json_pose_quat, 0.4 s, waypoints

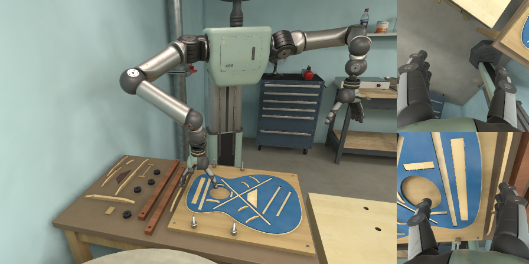R 402 -261 53, 1 -1 -100, -41 -91 0, 126, tips 0 -74 145, 23 74 147, 0 73 147, -23 75 147. L 371 414 276, -1 1 -100, 0 -100 -1, 126, tips 0 76 145, 23 -74 147, 0 -74 147, -23 -74 147. Base. Camera 1226 -391 670, -90 15 -41, 17 98 -3
{"right": {"position": [0.402, -0.261, 0.053], "rotation": [0.002, 0.978, -0.208, 0.005], "gripper": 0.126, "thumb": [0.000, -0.074, 0.145], "index": [0.023, 0.074, 0.147], "middle": [0.000, 0.073, 0.147], "ring": [-0.023, 0.075, 0.147]}, "left": {"position": [0.371, 0.414, 0.276], "rotation": [0.003, -1.000, 0.000, 0.004], "gripper": 0.126, "thumb": [0.000, 0.076, 0.145], "index": [0.023, -0.074, 0.147], "middle": [0.000, -0.074, 0.147], "ring": [-0.023, -0.074, 0.147]}, "base": [0.000, 0.000, 0.000]}

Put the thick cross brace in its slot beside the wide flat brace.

{"right": {"position": [0.402, -0.266, 0.067], "rotation": [0.003, 0.978, -0.211, 0.005], "gripper": 0.108, "thumb": [0.000, -0.063, 0.145], "index": [0.023, 0.062, 0.147], "middle": [0.000, 0.059, 0.147], "ring": [-0.023, 0.062, 0.147]}}
